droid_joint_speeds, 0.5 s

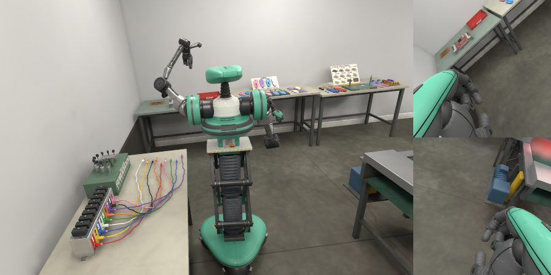R joints 3 15 15 131 -15 -114 79, 376 -407 1034, 32 9 -94, -6 -99 -12, 7, tips 18 31 106, 18 63 108, 6 43 74, -10 40 66, -22 39 60. L joints 128 47 -66 87 89 -114 40, 406 230 1498, 0 -1 -100, -100 0 0, 6, tips 18 -32 107, 18 -62 107, 6 -44 74, -10 -40 66, -21 -39 60. Torso joints 372. Base. Camera -1492 62 1766, 91 5 -40, 1 -100 -9

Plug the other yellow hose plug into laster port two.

[0.00, 0.00, 0.00, 0.00, 0.00, 0.00, 0.00, 0.92, 0.000, 0.000, 0.000, 0.000, 0.000, 0.000, 0.000, 0.000, 0.000, 0.000, 0.000, 0.000, 0.000, 0.000, 0.000, -0.29, -0.06, 0.26, 0.08, -0.14, 0.07, 0.10, 0.93, 0.000, 0.000, 0.000, 0.000, 0.000, 0.000, 0.000, 0.000, 0.000, 0.000, 0.000, 0.000, 0.000, 0.000, 0.000, -0.001, 0.000, 0.000, 0.000]
